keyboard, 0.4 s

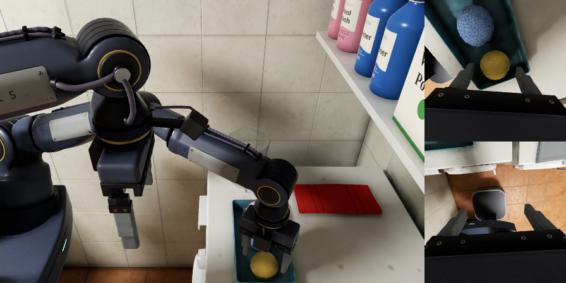R -107 367 350, 0 100 0, 0 0 -100, 110. L 114 656 471, 0 100 0, 86 0 -50, 79. Camera 1567, 0 59 81, 100 0 0

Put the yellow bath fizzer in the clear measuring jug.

L> f20
